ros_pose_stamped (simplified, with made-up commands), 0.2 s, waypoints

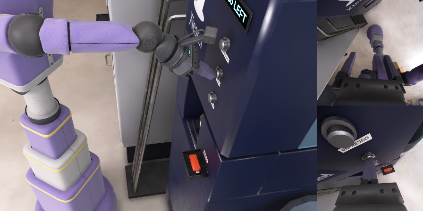R 572 46 1271, 69 44 -58, 40 -89 -21, 0. L 344 174 1462, 0 0 -100, 0 -100 0, 68. Camera 699 -490 1716, -30 63 -72, 89 46 4
right_pose: {position: {x: 0.5721, y: 0.0461, z: 1.2712}, orientation: {x: -0.877, y: -0.138, z: -0.421, w: 0.187}}
right_gripper: {position: 0.0000}
left_pose: {position: {x: 0.3439, y: 0.1742, z: 1.4616}, orientation: {x: 1.000, y: 0.001, z: -0.001, w: 0.000}}
left_gripper: {position: 0.0680}

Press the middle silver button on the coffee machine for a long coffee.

right_pose: {position: {x: 0.5570, y: 0.0336, z: 1.2715}, orientation: {x: -0.878, y: -0.138, z: -0.419, w: 0.187}}
right_gripper: {position: 0.0400}
left_pose: {position: {x: 0.3463, y: 0.1760, z: 1.4617}, orientation: {x: 1.000, y: 0.001, z: -0.001, w: 0.001}}
